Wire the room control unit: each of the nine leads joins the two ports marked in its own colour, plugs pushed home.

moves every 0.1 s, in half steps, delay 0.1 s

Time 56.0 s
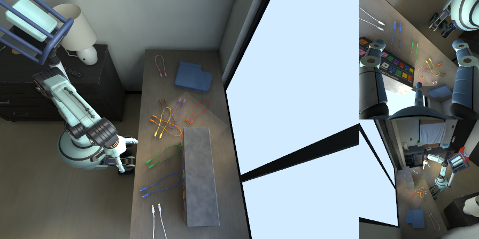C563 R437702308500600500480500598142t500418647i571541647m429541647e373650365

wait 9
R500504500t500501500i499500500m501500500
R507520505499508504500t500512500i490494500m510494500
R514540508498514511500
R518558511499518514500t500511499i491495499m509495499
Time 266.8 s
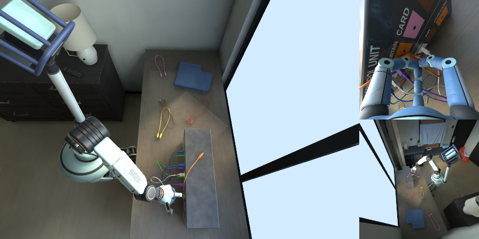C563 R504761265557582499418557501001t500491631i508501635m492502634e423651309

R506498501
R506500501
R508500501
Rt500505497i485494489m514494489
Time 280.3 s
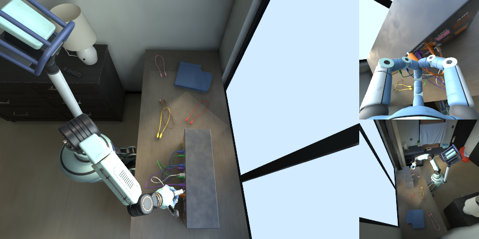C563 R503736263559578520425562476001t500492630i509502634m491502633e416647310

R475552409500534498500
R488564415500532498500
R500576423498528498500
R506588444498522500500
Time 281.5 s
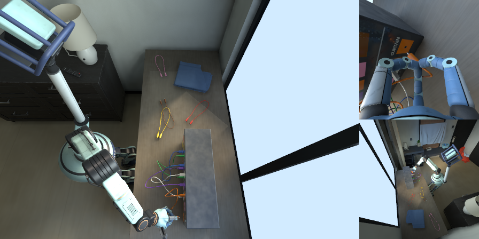C563 R501785237564577500423564500001t500492630i509502634m491502633e432670284

hold
R500502500
hold
hold
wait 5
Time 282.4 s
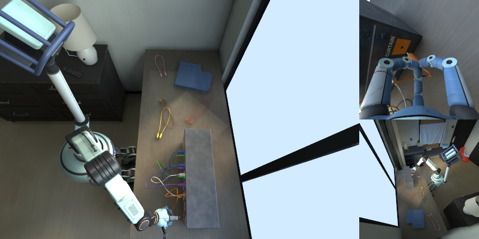C563 R502787237564577499423564500001t500492630i509502634m491502633e433671284

hold
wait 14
R514500499500500502500
R526498499501498504500
R526498499
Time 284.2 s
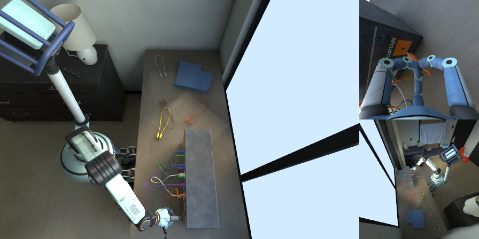C563 R503787237563577500423563500001t500492629i509502634m491502633e433672284

R516500501
R510500500
R510500500
R510500500
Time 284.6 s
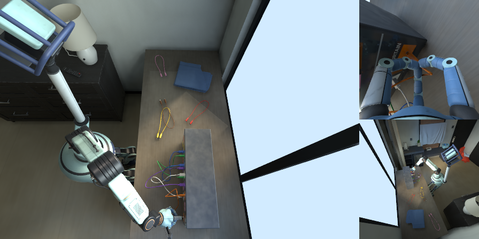C563 R507786237563578500422563500001t500492629i508502634m491502633e435673284

R510500500
R510500500
R510500500m516494488
hold
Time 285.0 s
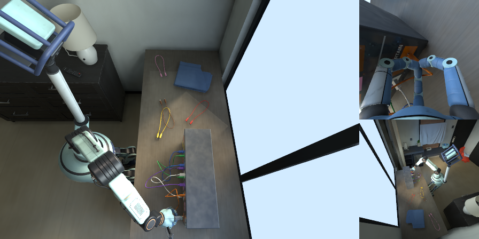C563 R508786237563578500422563500001t500493629i508503634m491503633e435673284

Ri484493488
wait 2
R510502500t500509494i478489481m521490481
R514502501t500513490i474487473m526487474
R516500501t500514489i473487472m526487473
R514500501i473486472m527487473
